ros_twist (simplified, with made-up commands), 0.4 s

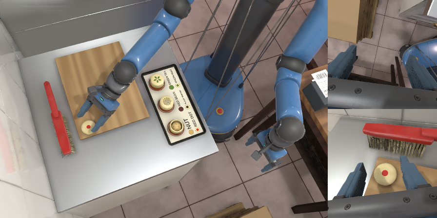R 763 -217 967, 79 -11 -60, -14 -99 0, 65. L 503 333 981, 12 3 -99, -49 -87 -9, 94. Base. Camera 955 122 1986, -36 -14 -92, -58 81 10

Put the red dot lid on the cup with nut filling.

right_twist: {linear: {x: 0.008, y: 0.000, z: -0.016}, angular: {x: 0.00, y: 0.00, z: 0.00}}
right_gripper: {position: 0.065}
left_twist: {linear: {x: 0.000, y: 0.000, z: 0.000}, angular: {x: 0.00, y: 0.00, z: 0.00}}
left_gripper: {position: 0.094}
cmd_vel: {linear: {x: 0.000, y: 0.000}, angular: {z: 0.000}}
